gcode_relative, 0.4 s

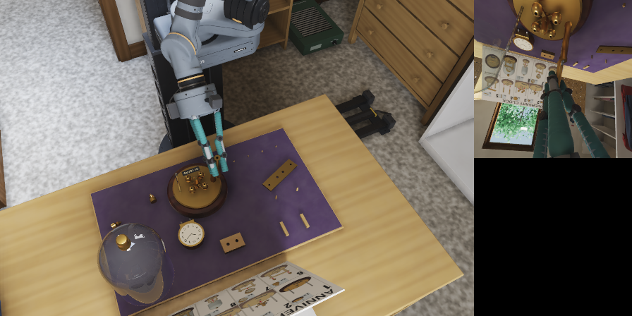R 534 -129 161, 74 -4 -67, -56 53 -64, 21. Base. Camera 1005 -293 975, -49 23 -84, 41 91 0

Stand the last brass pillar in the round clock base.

G91 G1 X-29.9 Y-76.8 Z25.6 A0.3 B-2.1 C-10.5 S0.0
